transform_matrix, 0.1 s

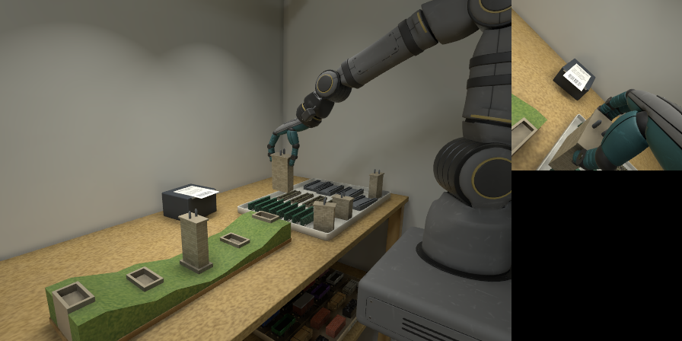R 468 -15 1029, 9 5 -99, 100 1 9, 44, tips 13 11 104, 18 68 105, 3 68 105. Base. Camera 6 622 1181, 64 -74 -23, -76 -65 -1
matrix: -0.015 0.996 0.086 0.468 0.999 0.010 0.053 -0.015 0.052 0.087 -0.995 1.029; gripper: 0.044; thumb: 0.013 0.011 0.104; index: 0.018 0.068 0.105; middle: 0.003 0.068 0.105
base: 0.000 0.000 0.000

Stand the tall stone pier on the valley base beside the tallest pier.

matrix: -0.016 0.994 0.112 0.478 1.000 0.013 0.026 0.048 0.024 0.112 -0.993 1.015; gripper: 0.029; thumb: 0.015 0.039 0.098; index: 0.017 0.050 0.102; middle: 0.003 0.057 0.103
